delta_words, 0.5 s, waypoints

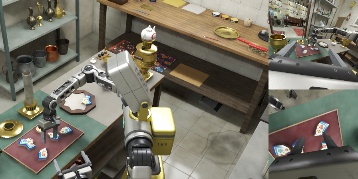R -331 1363 1305, -1 97 -26, -62 -21 -75, 64. L -168 1125 969, -45 7 89, 89 -2 45, 110. Base. Camera 1461, 6 60 79, 100 -9 0

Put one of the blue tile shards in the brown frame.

R left 28 down 17 near 41 tipnear 3 cw 37 tipright 15 L up 1 tipaway 0 B500500500
